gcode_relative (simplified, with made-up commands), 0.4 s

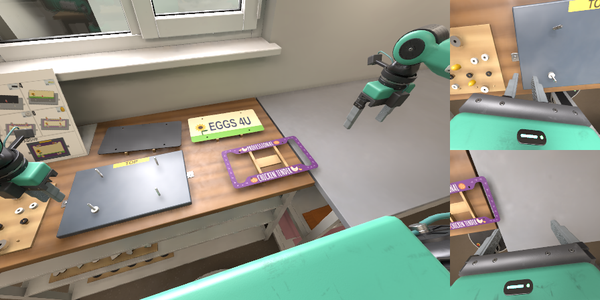R 429 -550 175, 0 0 -100, 0 -100 0, 110. L 471 351 91, 1 0 -100, -28 -96 0, 29. Base. Head -16 48. Camera 129 -22 526, 64 -18 -75, -28 -96 0

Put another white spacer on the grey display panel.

T2 G91 G1 X31.4 Y85.9 Z-8.1 A0.4 B0.3 C-19.8 S29.0
